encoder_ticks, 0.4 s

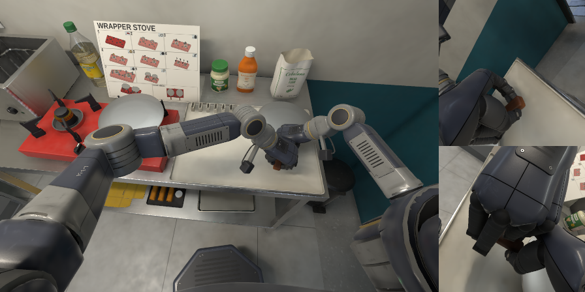R joints 79 50 -88 91 80 -71 -58, 434 -266 61, -1 -1 -100, 44 90 -1, 1, tips 15 41 121, 24 59 124, 8 54 121, -10 42 57, -22 41 51. L joints -10 64 -83 66 83 -50 -52, 382 -235 86, 19 -11 -97, 44 90 -1, 17, tips 16 -31 123, 20 -63 125, 7 -63 125, -10 -42 56, -22 -42 51. Torso joints 719. Base. Head -7 57. Camera 104 -12 666, 53 -6 -84, -12 -99 0
2947,2622,1045,3085,2963,1239,1392,1,15,41,121,24,59,124,8,54,121,-10,42,57,-22,41,51,1930,2772,1107,2804,2988,1476,1452,17,16,-31,123,20,-63,125,7,-63,125,-10,-42,56,-22,-42,51,719,0,0,2048,1969,2700

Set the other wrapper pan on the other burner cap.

2942,2631,1056,3102,2974,1231,1408,0,22,79,96,19,35,113,5,41,114,-10,42,57,-22,42,50,1940,2762,1101,2805,2986,1474,1444,2,22,-77,96,20,-37,113,4,-39,112,-11,-43,56,-21,-41,51,719,0,0,2048,1970,2699
